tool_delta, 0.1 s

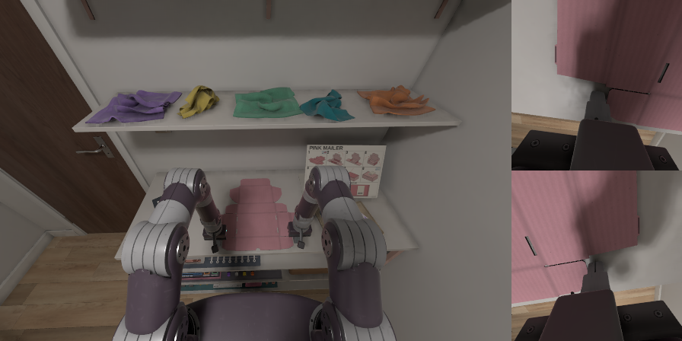R 191 845 402, 0 100 -1, 100 0 3, 0. L -174 845 388, 0 100 1, 100 0 2, 0. Base. Camera 858, 0 70 72, 100 0 0

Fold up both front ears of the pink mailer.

R500498500500500500505 L500504500500500500501 B500500500
